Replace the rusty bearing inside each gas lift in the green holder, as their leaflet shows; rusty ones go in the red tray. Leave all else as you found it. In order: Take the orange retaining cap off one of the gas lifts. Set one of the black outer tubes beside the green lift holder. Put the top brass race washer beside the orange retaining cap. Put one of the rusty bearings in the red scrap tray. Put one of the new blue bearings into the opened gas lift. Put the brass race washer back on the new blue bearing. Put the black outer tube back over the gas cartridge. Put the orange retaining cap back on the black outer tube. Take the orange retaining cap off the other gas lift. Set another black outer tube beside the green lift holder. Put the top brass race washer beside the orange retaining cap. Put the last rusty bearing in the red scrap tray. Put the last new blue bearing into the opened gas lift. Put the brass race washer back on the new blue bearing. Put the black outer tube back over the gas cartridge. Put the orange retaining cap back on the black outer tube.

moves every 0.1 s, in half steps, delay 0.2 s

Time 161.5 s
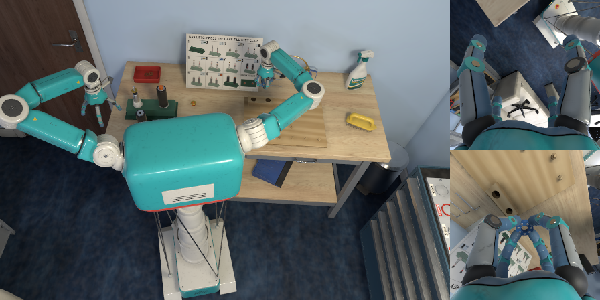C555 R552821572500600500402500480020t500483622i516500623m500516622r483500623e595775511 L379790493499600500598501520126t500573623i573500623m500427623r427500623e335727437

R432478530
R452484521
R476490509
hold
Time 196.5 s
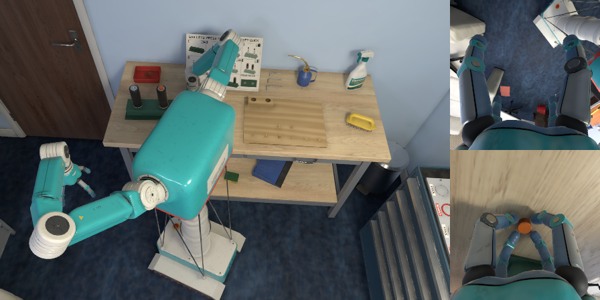C555 R464883592500600500462500408028t500479622i520500622m500520622r479500622e512775590 L375790404499600500539501592126t500573623i573500623m500427623r427500623e396726336

Rt500498501i499500500m500501501r501500500
Rt500502497i492500495m500494495r508500495
Rt500506494i487500491m500488491r513500492
Ri488500493m500490493r511500493
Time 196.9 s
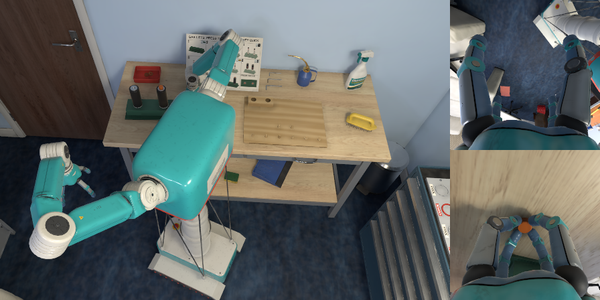C555 R464883592500600500462500408018t500483624i516500623m500515623r483500623e512775590 L375790404499600500539501592126t500573623i573500623m500427623r427500623e396726336

R502492499i489500494m500492495r510500494
R502472499t500506497i490500495m500492496r510500495
R497446500
R492418499
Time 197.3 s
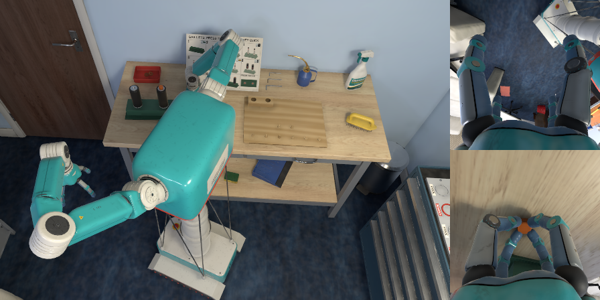C555 R464883592500600500462500408017t500484621i515500621m500514620r485500621e512775590 L375790404499600499539501592126t500573623i573500623m500427623r427500623e396726336

R487400497
R478392495
R467394494
R457400491
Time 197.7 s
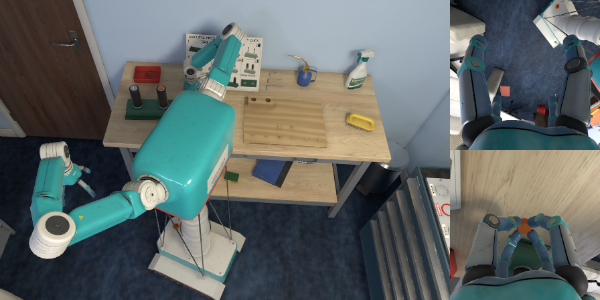C555 R462867591500600500461500408017t500484621i515500621m500514620r485500621e515763588 L375790404499600499539501592126t500573623i573500623m500427623r427500623e396726336

R446406490
R433412487
R426420485
R418432484500502500500
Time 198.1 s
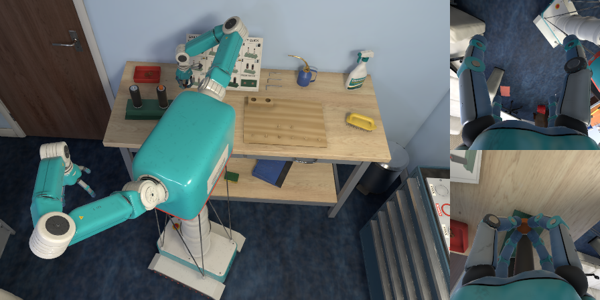C555 R453845590500600500462500408017t500484621i515500621m500514620r485500621e515755586 L375790404499600499539501592126t500573623i573500623m500427623r427500623e396726336

R411442482
R404450483
R400458481
R398470480
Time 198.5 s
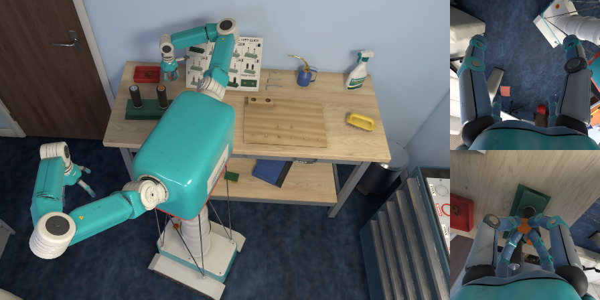C555 R435830586500600500461500408017t500484621i514500621m500514620r485500621e505762590 L375790404499600500539501592126t500573623i573500623m500427623r427500623e396726336

R397480478500500500500e393530499
R395490479
R397500481
R411514482
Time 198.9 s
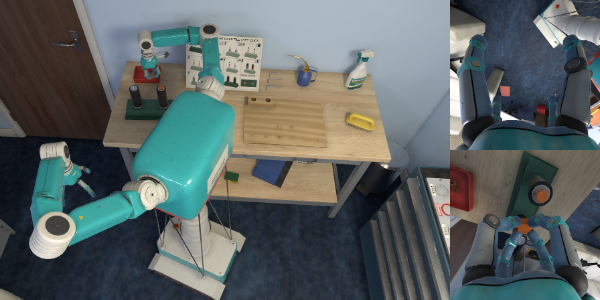C555 R412824582500600500461500408017t500484621i514500621m500514620r485500621e483772593 L375790404499600499539501592126t500573623i573500623m500427623r427500623e396727336

R429522486
R458522490
R483516495
hold
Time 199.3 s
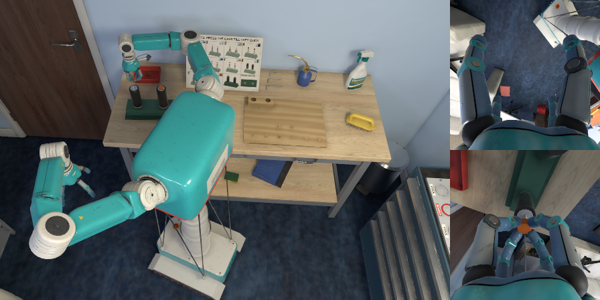C555 R392826579501600500461500408017t500484621i514500621m500514620r484500621e463777588 L375790404499600500539501592126t500573623i573500623m500427623r427500623e396727336

R503500500
hold
R502496499
hold
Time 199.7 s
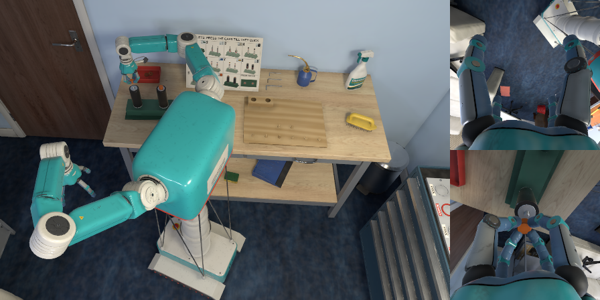C555 R389829578500600500461500408017t500484621i514500621m500514620r484500621e461779587 L375790404499600499539501592126t500573623i573500623m500427623r427500623e396727336

hold
hold
R503496497
hold
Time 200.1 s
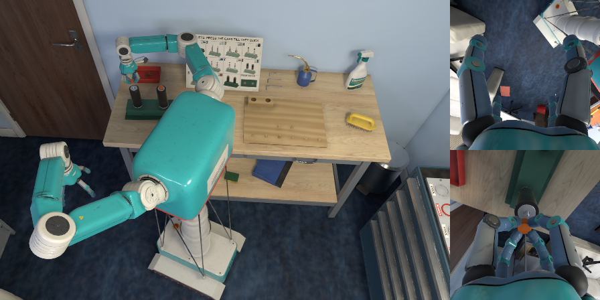C555 R389829578500600500461500408017t500484621i514500621m500514620r484500621e461779587 L375790404499600499539501592126t500573623i573500623m500427623r427500623e396727336

hold
hold
R503508497
R503520497
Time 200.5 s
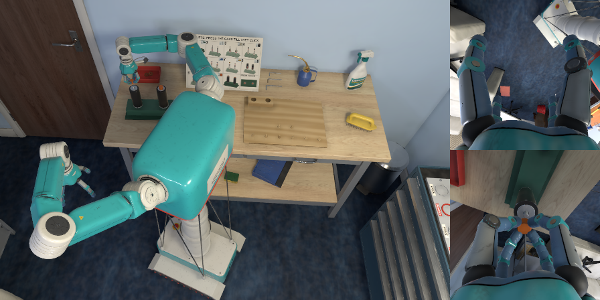C555 R390829578500600500461500408017t500484621i514500621m500514620r484500621e461779587 L375790404499600499539501592126t500573623i573500623m500427623r427500623e396727336

R503526497
R503526497t500505498m499491496r511499495
R502520499
R502512499
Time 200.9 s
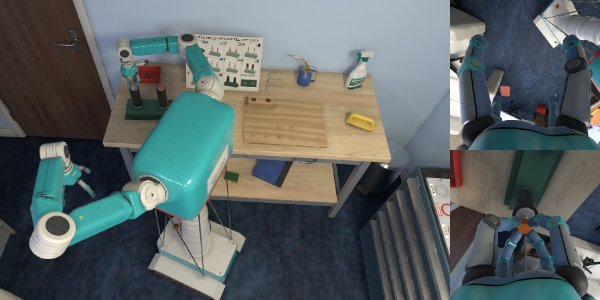C555 R390833578500600500461500408017t500484621i514500621m500514620r484500621e462781587 L375790404499600499539501592126t500573623i573500623m500427623r427500623e396727336

Ri490499495m499492496
R502498499i490499495m499492496
Ri490499495m499492496
Ri490499495m499492496r511499494
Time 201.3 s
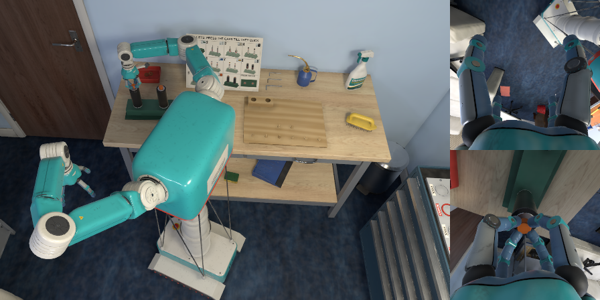C555 R390837578500600500461500408017t500483621i514500621m500514620r485500621e462783587 L375790404499600499539501592126t500573623i573500623m500427623r427500623e396727336

Ri490499495m499492496r511499494
R502502499i490499495m499492496r511499494
R502506499i490499495m499492496r511499495
R503510500i490499495m499492496r511499495
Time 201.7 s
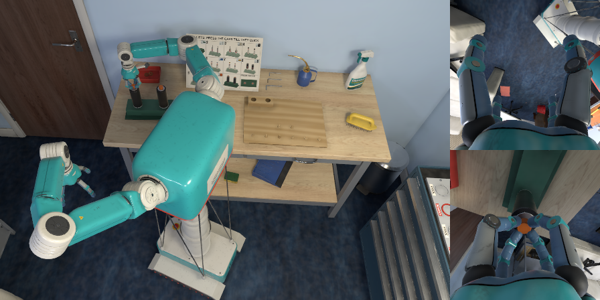C555 R390837578500600500461500408017t500483621i515500621m500514620r485500621e462783587 L375790404499600499539501592126t500573623i573500623m500427623r427500623e396727336

R501508502i490499495m499492496r511499495
R501506502i490499495m499492496r511499495
Ri490499495m499492496r511499495
Ri490499495m499492496r511499495
